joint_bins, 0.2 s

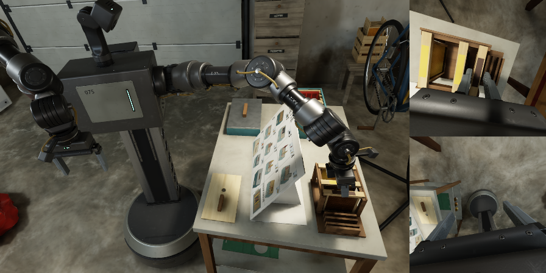R joints 149 -6 -133 101 -29 49 -159, 457 -9 310, 0 0 -100, 0 -100 0, 110. L joints -60 126 12 52 -51 31 -10, 490 781 128, 5 24 -97, 97 -23 -1, 27. Torso joints 726. Base. Camera 1011 381 846, -77 -3 -64, 4 99 -10

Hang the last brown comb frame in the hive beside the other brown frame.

128 128 128 128 128 128 128 255 123 127 130 128 131 127 130 62 128 128 128 128
